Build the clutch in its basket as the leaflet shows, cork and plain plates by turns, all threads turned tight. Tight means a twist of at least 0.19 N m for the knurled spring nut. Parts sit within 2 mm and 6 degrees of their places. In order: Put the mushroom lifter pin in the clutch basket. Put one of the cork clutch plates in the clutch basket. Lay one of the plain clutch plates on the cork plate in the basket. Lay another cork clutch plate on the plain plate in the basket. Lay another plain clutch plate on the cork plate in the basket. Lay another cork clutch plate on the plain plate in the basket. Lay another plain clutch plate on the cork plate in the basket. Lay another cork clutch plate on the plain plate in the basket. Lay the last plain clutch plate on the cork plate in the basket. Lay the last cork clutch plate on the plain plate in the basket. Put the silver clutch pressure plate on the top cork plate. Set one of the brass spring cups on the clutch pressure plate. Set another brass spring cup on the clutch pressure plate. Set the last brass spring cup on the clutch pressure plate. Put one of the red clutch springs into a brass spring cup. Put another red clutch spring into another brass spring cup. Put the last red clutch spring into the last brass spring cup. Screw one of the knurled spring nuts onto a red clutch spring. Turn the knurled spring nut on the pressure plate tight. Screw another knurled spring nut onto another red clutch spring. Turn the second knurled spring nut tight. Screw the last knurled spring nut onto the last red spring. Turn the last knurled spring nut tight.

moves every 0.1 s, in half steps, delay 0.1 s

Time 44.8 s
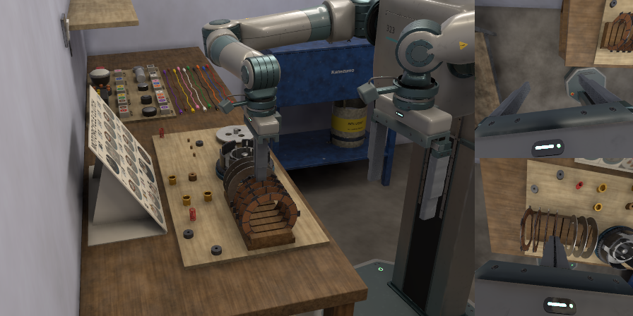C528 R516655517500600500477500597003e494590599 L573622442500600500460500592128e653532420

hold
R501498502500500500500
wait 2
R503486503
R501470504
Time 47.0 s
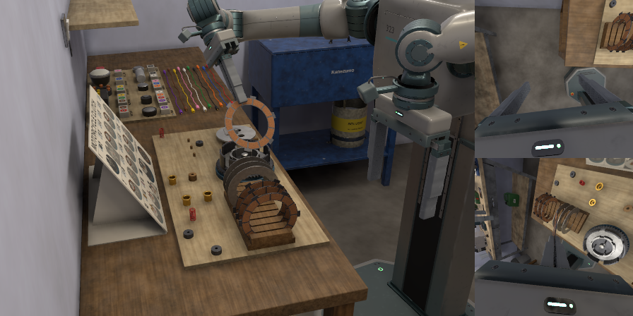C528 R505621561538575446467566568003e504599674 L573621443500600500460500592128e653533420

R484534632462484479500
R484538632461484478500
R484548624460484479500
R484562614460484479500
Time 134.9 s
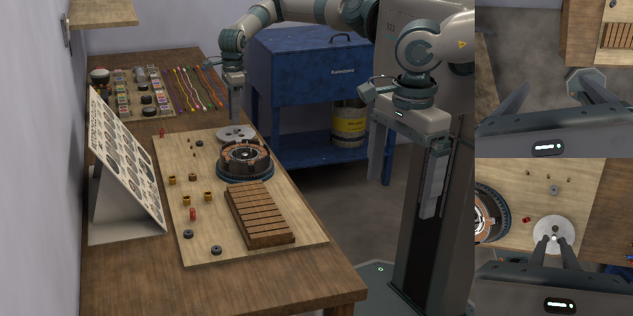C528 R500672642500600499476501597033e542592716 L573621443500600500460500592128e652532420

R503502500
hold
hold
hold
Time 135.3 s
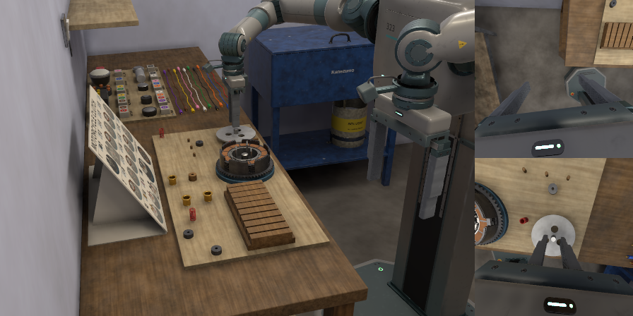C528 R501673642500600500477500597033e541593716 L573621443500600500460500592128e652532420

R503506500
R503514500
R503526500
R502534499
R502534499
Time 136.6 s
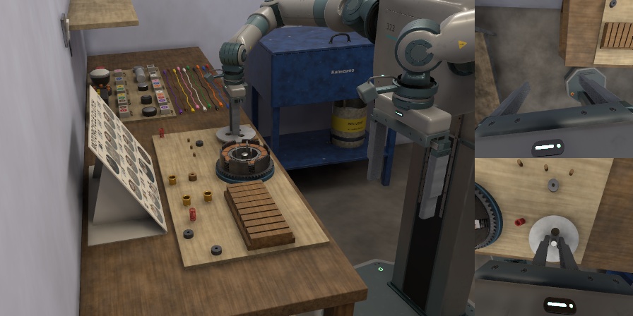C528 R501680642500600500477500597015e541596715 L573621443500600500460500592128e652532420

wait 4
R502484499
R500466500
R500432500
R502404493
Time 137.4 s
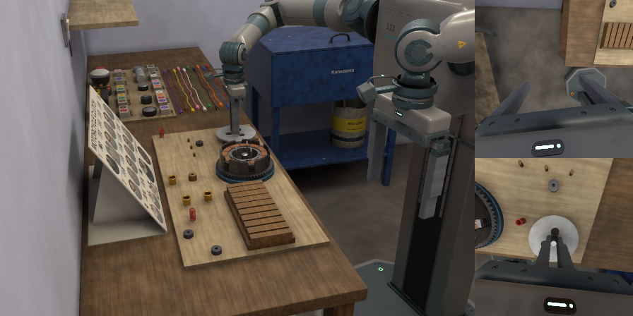C528 R501678642500600500477500597015e541594715 L573621443500600500460500592128e652532420

R506390467
R510396433e451520465
R514428396e420560431
R515458372e402580405
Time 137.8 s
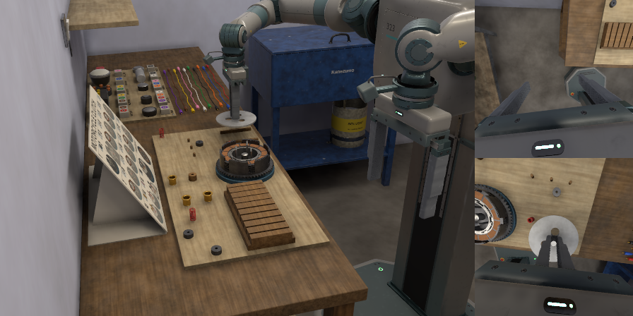C528 R501662636500600500477500597015e536596712 L573621443500600500460500592128e652532420

R516484358
R517494352e395576374
R518498351e396544366
R518496351e400516365
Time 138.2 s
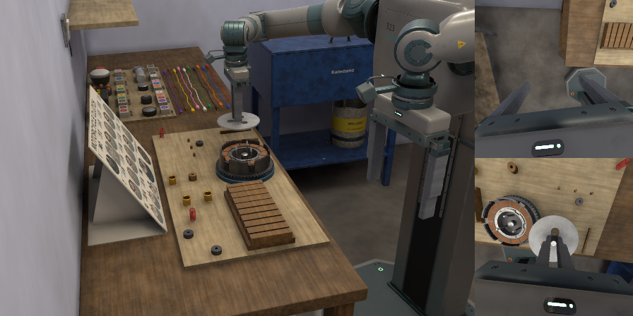C528 R503659613500600500477500597015e518608692 L573622443500600500460500592128e652532420

R519496358e410496370
R516498371e423486380
R514504403e446484408
R509510438e467488444
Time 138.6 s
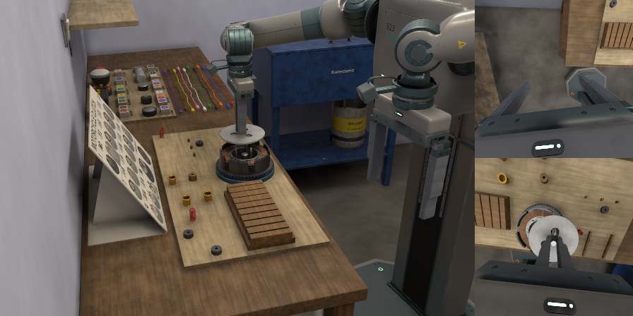C528 R506659590500600501477499597015e505607672 L573622442500600500460500592128e652532420

R506510472e486494473
Re495498491
R502500499
hold
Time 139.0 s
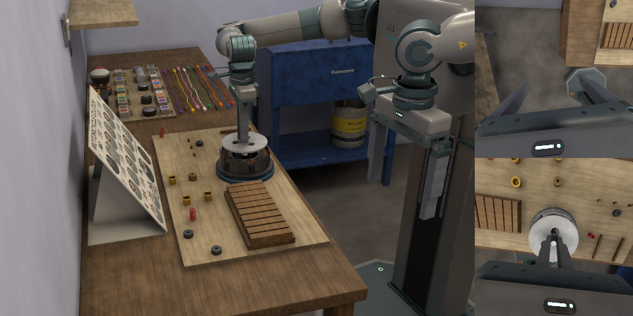C528 R507660585500600500477500597015e503606668 L573621443500600500460500592128e652532420

hold
hold
R503500500
R503504500
R503506500
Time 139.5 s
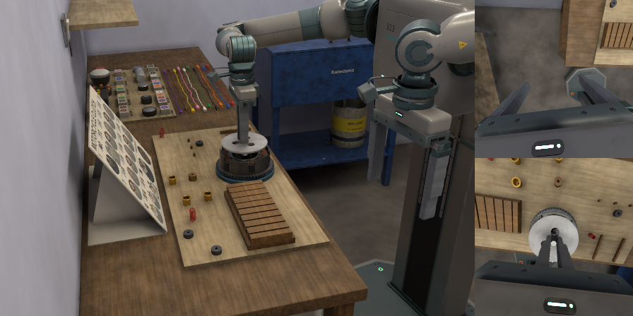C528 R507661585500600500477500597015e503607668 L573622443500600500460500592128e652532420

R501510502
R501510502
R501512502
R503512503
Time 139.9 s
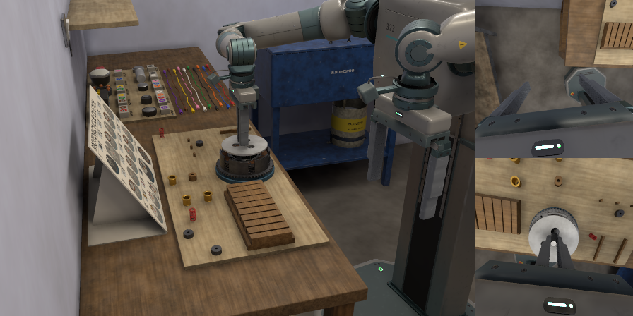C528 R507663584500600500477500597015e503608668 L573622443500600500460500592128e652532420

R501512502
R501510502
R501510502
R503510500
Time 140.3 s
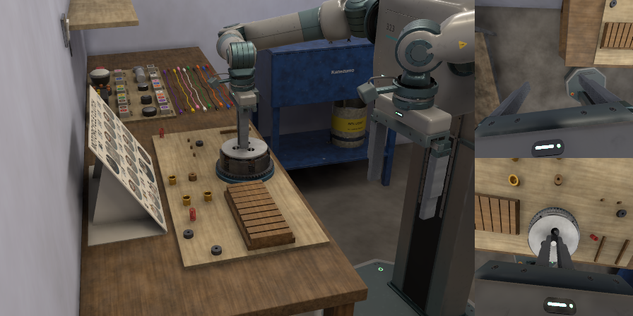C528 R507665585500600500477500597015e504609669 L573622443500600500460500592128e652532420

R503512500
R501512502
R501512502
R501510502
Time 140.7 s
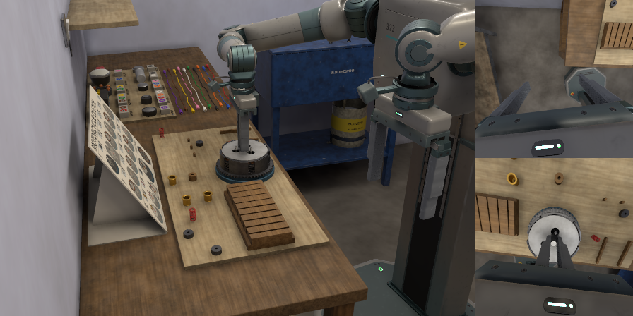C528 R507668584500600500477500597015e504610669 L573622443500600500460500592128e652532420

R501510502
hold
hold
hold
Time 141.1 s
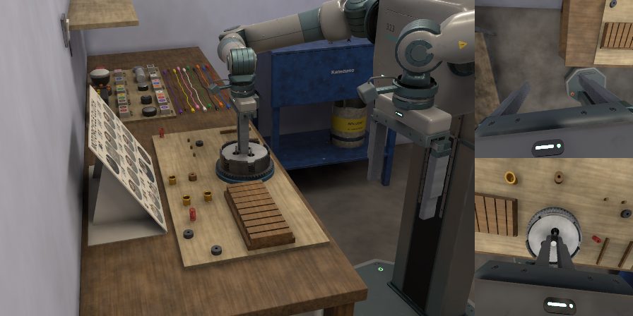C528 R507669585500600500477500597015e505611669 L573622442500600500460500592128e652532420

hold
hold
R503500503
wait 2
R503502503500500500510
R503502503500500500507
R501500502
hold
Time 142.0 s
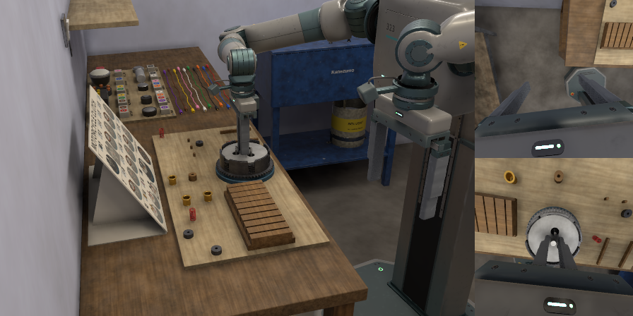C528 R507670585500600500477500597022e505611669 L573622443500600500460500592128e652532420

R501490502
R501478502
R495462491
R484448471
R466450442
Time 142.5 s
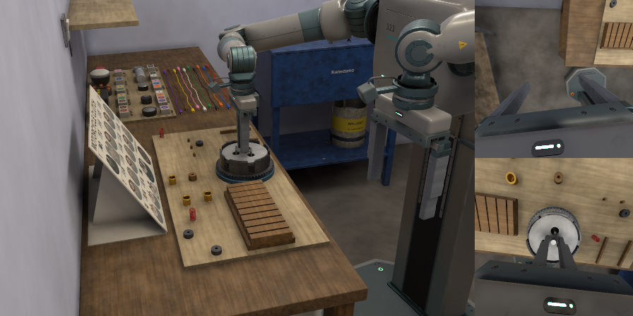C528 R506666584500600500477500597022e503609667 L573621443500600500460500592128e652532420

R446466412
R433484389500500500522
R426494377
R426504377
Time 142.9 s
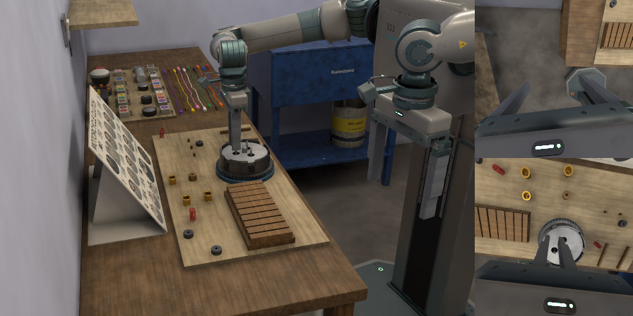C528 R498661570501600500477500597043e497608651 L573622442500600500460500592128e652532420

R424514378
R434538394
R448566414
R465578444
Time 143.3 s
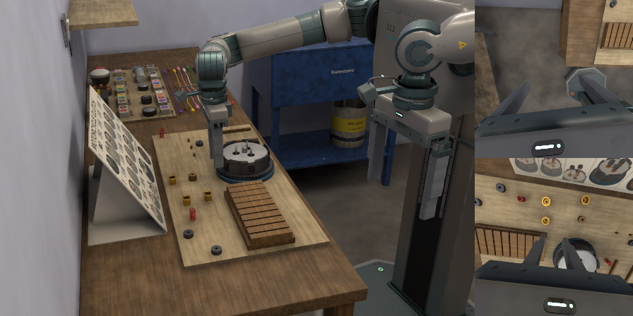C528 R486664551501600501477500597044e495610632 L573622442500600500460500592128e652532420

R482572471
R492550491
R497526500
R500510503
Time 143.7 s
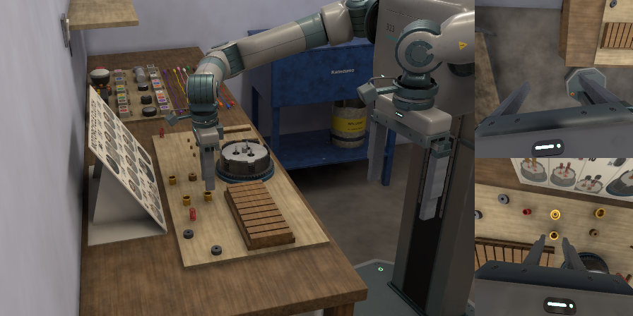C528 R482675545501600500477500597044e496614628 L573622442500600500460500592128e652532420

hold
hold
hold
R500510503
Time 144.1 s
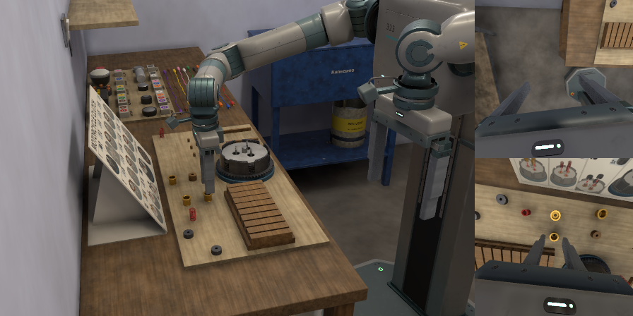C528 R482676545500600500477500597044e496614629 L573622442500600500460500592128e652532420

R500520503
R500530503
R500532500
R501522502
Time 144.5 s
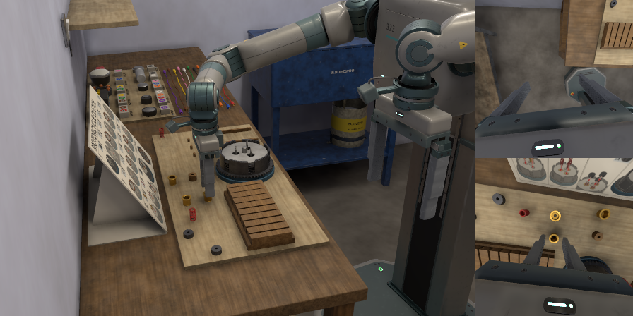C528 R482680545500600500477500597044e497616629 L573622442500600500460500592128e652532420

R501512502
hold
hold
R501498502500500500460
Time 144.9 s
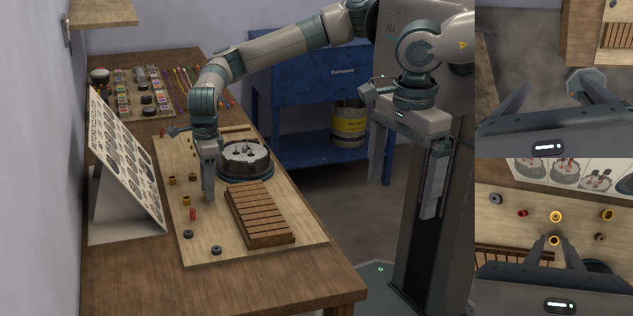C528 R482682545500600500477500597044e497617629 L573622442500600500460500592128e652532420

R501498502500500500460
R501498502500500500471
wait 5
R501496504
hold
hold
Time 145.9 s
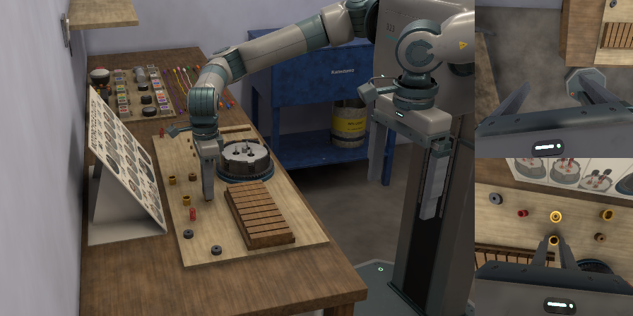C528 R482682545500600500477500597025e497617629 L573622442500600500460500592128e652532420

hold
hold
R501486502
R501468502e493478498
R500434503
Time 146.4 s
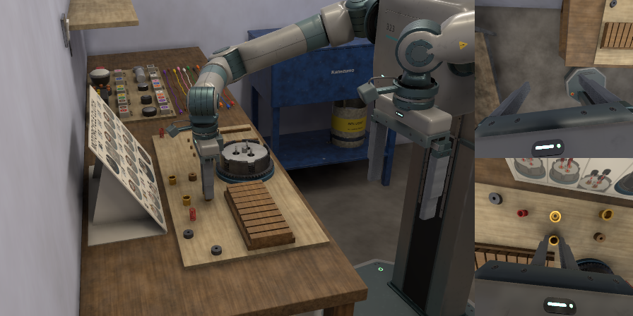C528 R482681545500600500477500597025e497616629 L573622442500600500460500592128e652532420

R503406507
R514386527
R526384551e484432547
R543410584e490434580
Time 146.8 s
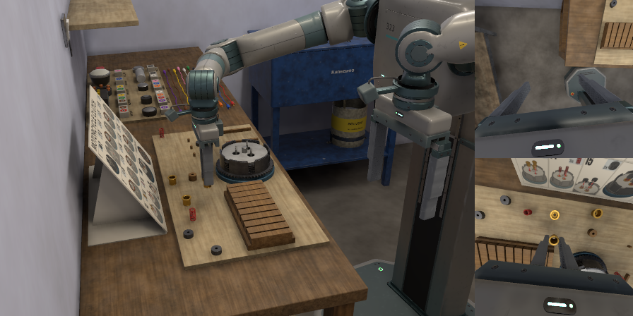C528 R483666547500600500477500597025e494607632 L573622442500600500460500592128e652532420

R554440611e502450610
R565472628
R569488632
R566496629
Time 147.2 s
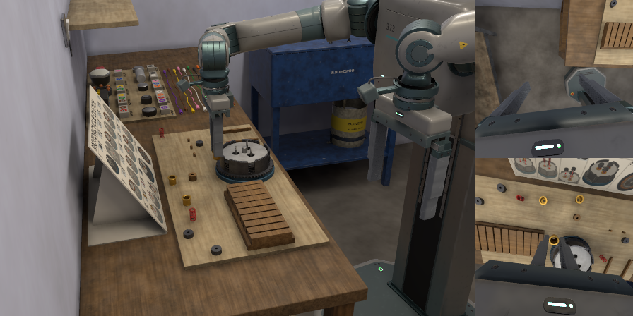C528 R491656564499600500477500597025e496601651 L573622442500600500460500592128e652532420

R562500617
R548508590
R532514559
R517512530
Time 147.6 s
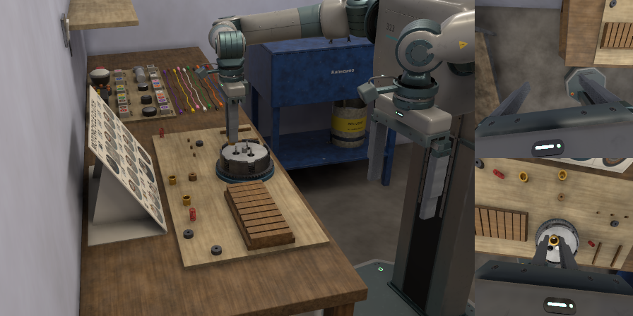C528 R501657581500600500477500597025e501601666 L573621443500600500460500592128e652532420

hold
hold
R503500503
hold
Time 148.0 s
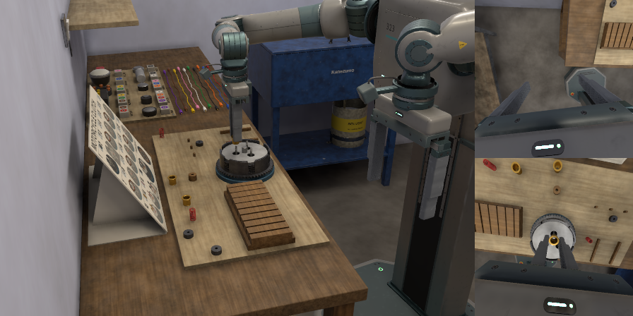C528 R502658583500600500477500597025e502601668 L573622442500600500460500592128e652532420

hold
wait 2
R500502500
R500504500
R500508500
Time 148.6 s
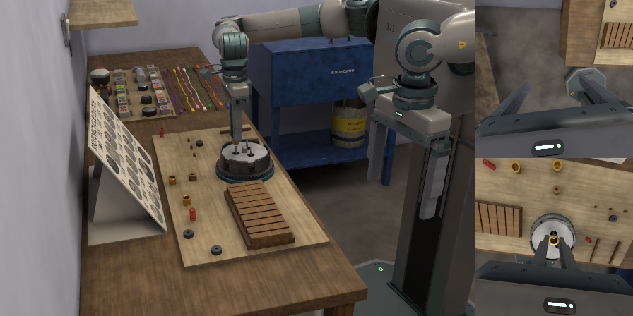C528 R502658584500600500477500597025e502602668 L573622443500600500460500592128e652532420

R501510502
R501512502
R501512502
R501510502
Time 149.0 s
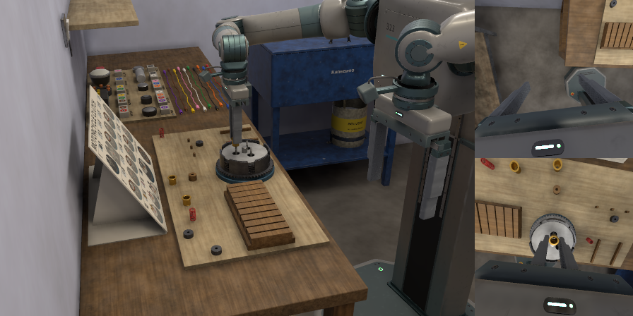C528 R502660584500600500477500597025e502603668 L573622443500600500460500592128e652532420

R501510502
R501510502
R501512502
R501512502
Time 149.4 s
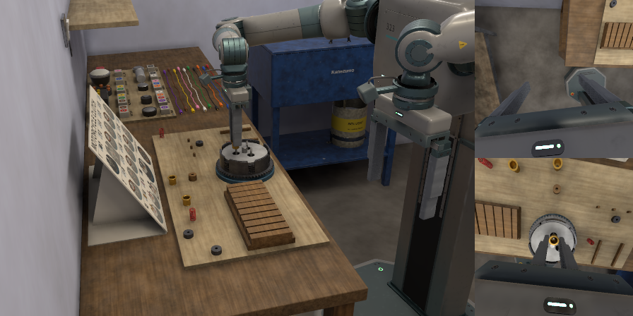C528 R501662584500600500477500597025e502604668 L573622443500600500460500592128e652532420

R501512502
R503510500
R501510502
R501508502
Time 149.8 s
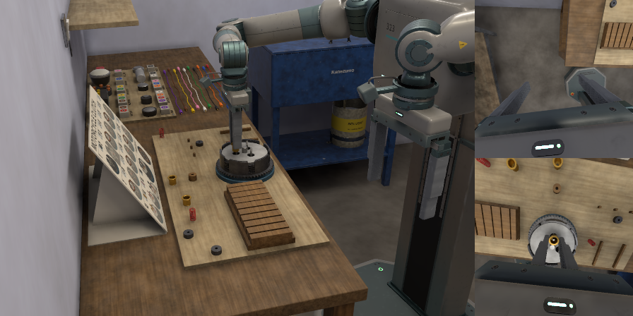C528 R502664583500600500477500597025e502605668 L573622443500600500460500592128e652532420

R501508502
R501506502
R501506502
R501504502
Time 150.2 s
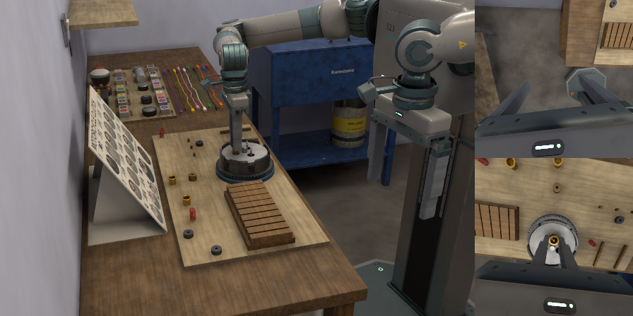C528 R502666584500600500477500597025e503605668 L573622443500600500460500592128e652532420

R501504502
R501498502
hold
hold
hold
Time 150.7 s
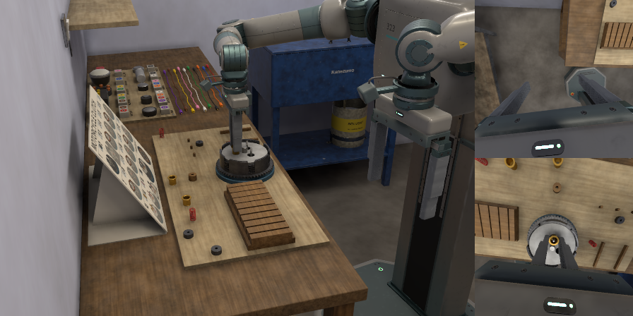C528 R501666584500600500477500597025e503606668 L573622442500600500460500592128e652532420

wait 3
R503500500
hold
R504502502
R503502503
hold
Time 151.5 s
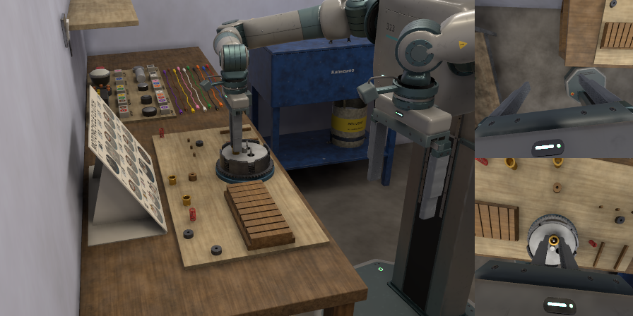C528 R502666583500600500477500597025e503606668 L573622442500600500460500592128e652532420

R500500503
hold
R500500500
R503500500
hold
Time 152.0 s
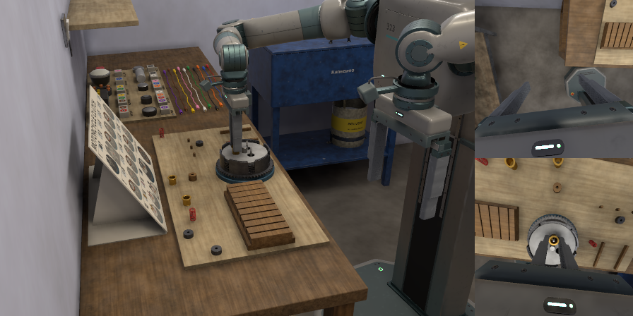C528 R502666583500600500477500597025e503606668 L573622442500600500460500592128e652532420

R504502502
R504500505
R501500504
hold
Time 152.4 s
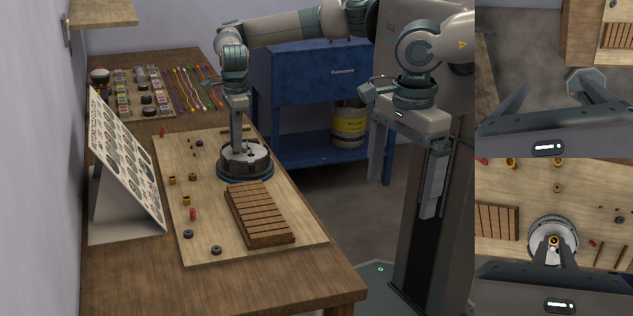C528 R502666583500600500477500597025e503606668 L573622442500600500460500592128e652532420

R500502503500500500500
R501502502
hold
hold
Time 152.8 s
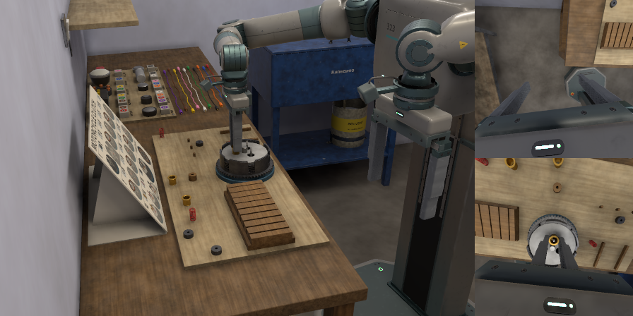C528 R502666583500600500477500597025e503606668 L573622442500600500460500592128e652532420

hold
hold
R501504502
R501504502500498500500
R501508502
R501510502
R501498502500500500500
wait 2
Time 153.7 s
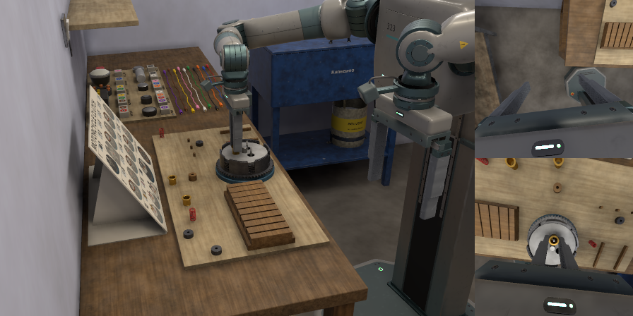C528 R502666583500600500476500597025e503606668 L573622442500600500460500592128e652532420

hold
hold
hold
hold
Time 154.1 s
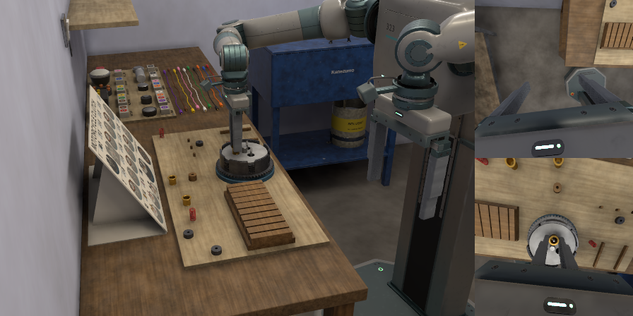C528 R502666583500600500476500597025e503606668 L573621443500600500460500592128e652532420

R501500502
R500500500
R500502500
hold
R502502499
R504500499
R504500502
R504500505
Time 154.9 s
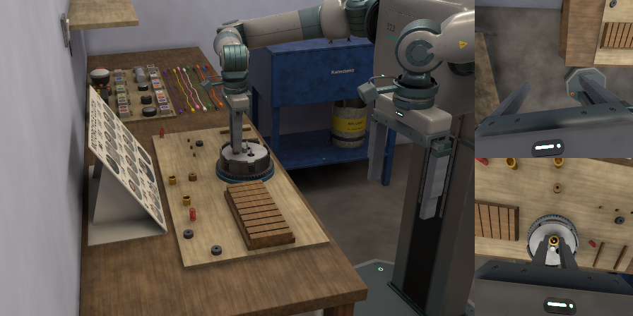C528 R502666583500600500476499597025e503606668 L573622443500600500460500592128e652532420

R499500506
R498500504
R497502500
R497502497
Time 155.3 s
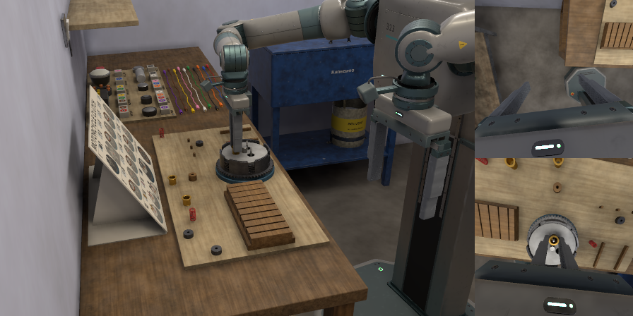C528 R502666584500600500476500597025e503606668 L573621443500600500460500592128e652532420

R502502496
R504500499
hold
R503500503
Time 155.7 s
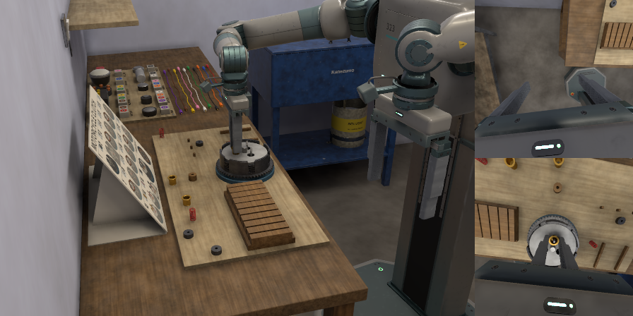C528 R502667583500600501476499597025e503606667 L573622443500600500460500592128e652532420

hold
hold
hold
hold
